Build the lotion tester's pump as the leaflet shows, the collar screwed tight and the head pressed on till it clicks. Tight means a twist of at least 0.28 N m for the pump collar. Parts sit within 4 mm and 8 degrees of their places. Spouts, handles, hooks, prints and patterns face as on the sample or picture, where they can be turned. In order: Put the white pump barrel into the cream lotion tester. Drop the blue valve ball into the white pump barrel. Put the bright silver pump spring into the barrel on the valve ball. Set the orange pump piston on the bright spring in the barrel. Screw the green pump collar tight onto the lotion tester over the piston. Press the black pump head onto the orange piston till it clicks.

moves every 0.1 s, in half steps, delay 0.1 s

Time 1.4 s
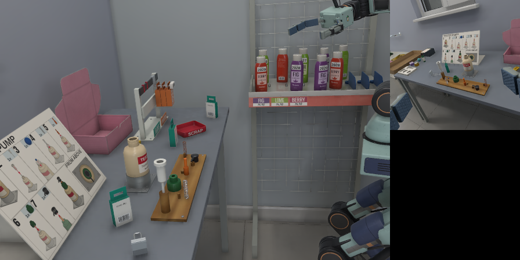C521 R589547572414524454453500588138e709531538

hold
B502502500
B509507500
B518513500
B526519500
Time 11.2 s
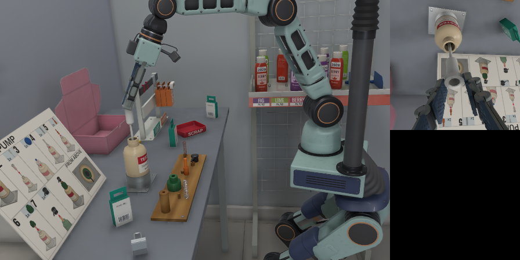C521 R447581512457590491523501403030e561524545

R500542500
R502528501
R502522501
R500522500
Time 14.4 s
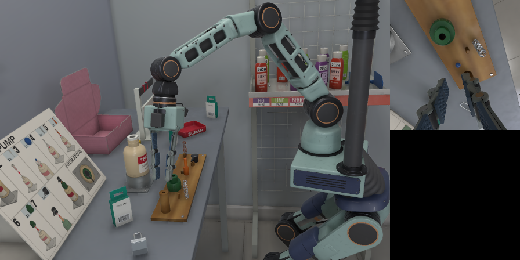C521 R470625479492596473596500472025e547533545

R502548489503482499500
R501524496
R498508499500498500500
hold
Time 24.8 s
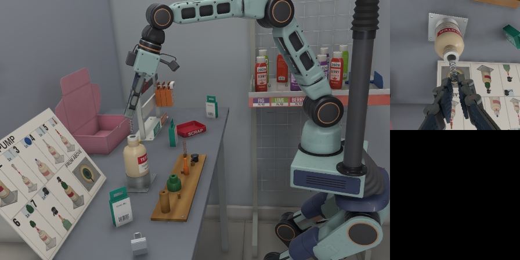C521 R447585512460591490524500403011e559525545

R503524499
R500526500
R500532500
R500538500
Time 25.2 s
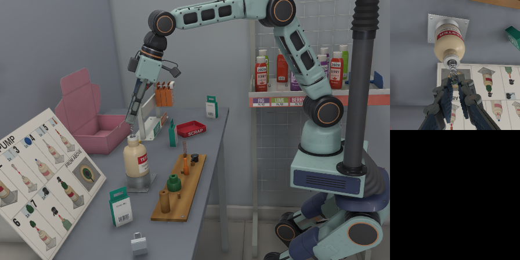C521 R447589512459591491524501403011e560525545

R500536500
R500530500
R500520500
R500512500
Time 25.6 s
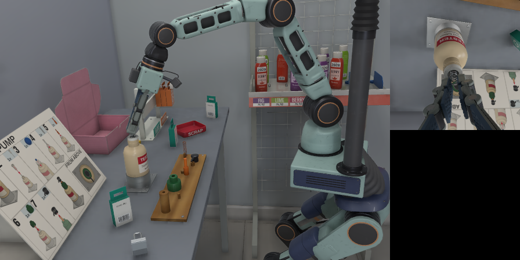C521 R447597512459591491524501403011e560525545

hold
R500502500
hold
hold
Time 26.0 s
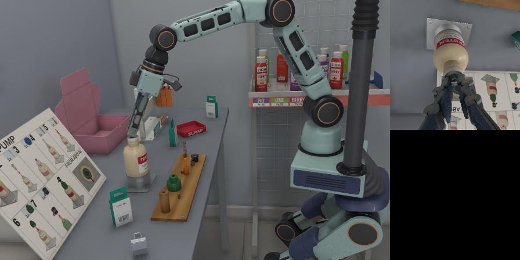C521 R447599512459591491524501403011e559525545

hold
hold
hold
hold
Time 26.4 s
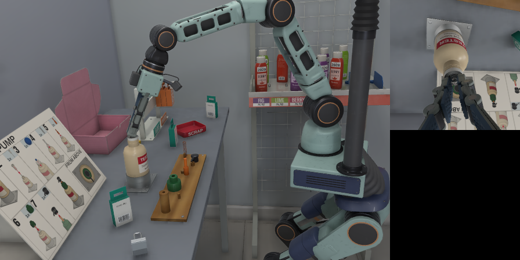C521 R447599512459591491524501403011e559525545

hold
R500500500500500500514
hold
hold
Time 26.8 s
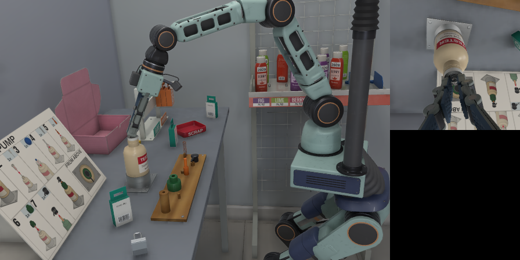C521 R447599512459591491524501403014e559525545

hold
hold
R515500503
R542500506
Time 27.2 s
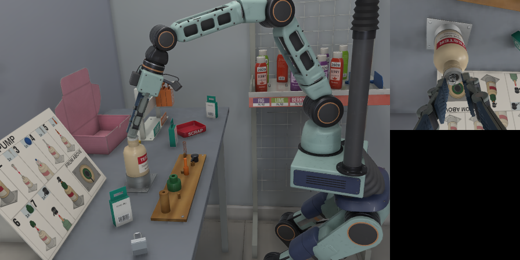C521 R447599512459591491524501403025e560525545

R570508510501500498500
R587524514502498494500
R594540513502498489500
R597550513503498488500
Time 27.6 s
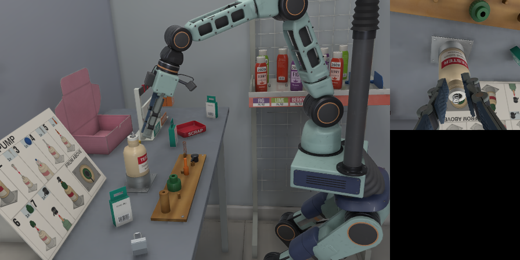C521 R463602514461592491524501403025e574519546

R591554511503496488500
R581558512500496488500
R563556510501498491500
R540548505502500494500
